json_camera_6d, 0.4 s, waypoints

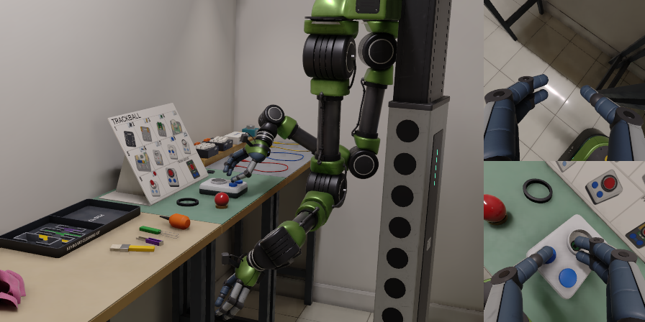R -34 44 2093, -73 68 5, -42 -51 75, 30, tips 0 -25 145, 12 22 146, -12 23 146. L -51 372 1606, -58 81 7, -20 -22 95, 44, tips 0 31 145, 12 -30 147, -12 -30 146. Base. Camera 1379, 2 -97 -22
{"right": {"position": [-0.034, 0.044, 2.093], "rotation": [-0.539, -0.522, -0.661, -0.423, -0.511, 0.749], "gripper": 0.030, "thumb": [0.000, -0.025, 0.145], "index": [0.012, 0.022, 0.146], "middle": [-0.012, 0.023, 0.146]}, "left": {"position": [-0.051, 0.372, 1.606], "rotation": [-0.792, -0.537, -0.290, -0.198, -0.223, 0.954], "gripper": 0.044, "thumb": [0.000, 0.031, 0.145], "index": [0.012, -0.030, 0.147], "middle": [-0.012, -0.030, 0.146]}, "base": [0.000, 0.000, 0.000]}

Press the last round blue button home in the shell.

{"right": {"position": [-0.033, 0.059, 2.098], "rotation": [-0.539, -0.515, -0.667, -0.422, -0.520, 0.743], "gripper": 0.030, "thumb": [0.000, -0.024, 0.145], "index": [0.012, 0.022, 0.146], "middle": [-0.012, 0.023, 0.146]}, "left": {"position": [-0.051, 0.372, 1.606], "rotation": [-0.792, -0.537, -0.290, -0.198, -0.223, 0.955], "gripper": 0.044, "thumb": [0.000, 0.031, 0.145], "index": [0.012, -0.030, 0.147], "middle": [-0.012, -0.030, 0.146]}, "base": [0.000, 0.000, 0.000]}
